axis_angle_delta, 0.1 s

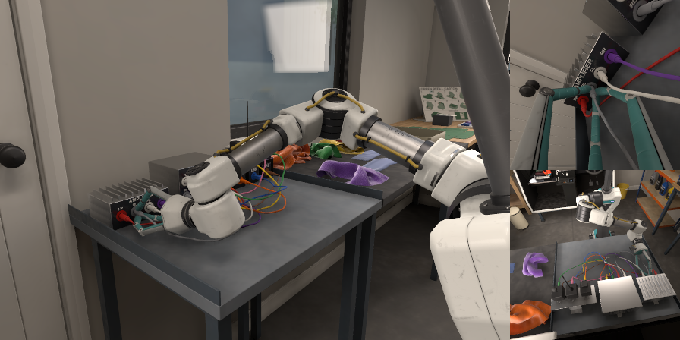R 830 111 27, 96 4 -26, -26 -1 -97, 4, tips 0 -15 198, 3 3 199, -4 4 199. Base. Camera 88 523 357, 64 -72 -26, -75 -66 0

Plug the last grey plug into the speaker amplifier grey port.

position: 0.0 0.0 -0.1; rotation: -0.68 0.56 -0.48 0.1; gripper: 3.2; thumb: 0.0 2.3 -0.8; index: -3.0 -1.8 -1.7; middle: 2.9 -1.8 -1.6
base: 0.0 0.0 0.0
